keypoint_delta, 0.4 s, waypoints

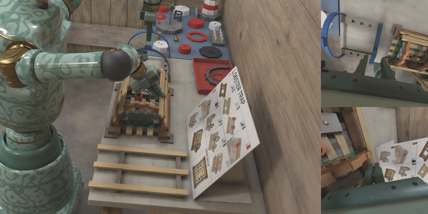R 78 836 1182, 67 74 -2, 74 -67 -2, 7. L 21 739 1483, 0 100 0, -3 0 -100, 36. Base. Camera 956, 6 60 80, 100 -9 0

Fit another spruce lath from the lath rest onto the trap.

R499499500489509501509492500 L500500500 B500500500
